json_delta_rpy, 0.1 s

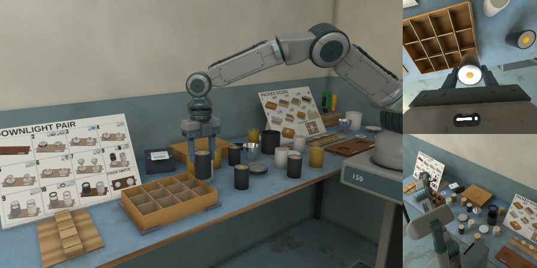R 618 -318 165, 0 1 -100, -99 13 1, 54. Base. Camera 1063 369 469, -52 -81 -27, -83 55 -3

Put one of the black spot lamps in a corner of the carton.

{"arm": {"position": {"x": 0.2, "y": -0.1, "z": -13.7}, "grip": 0.40}}
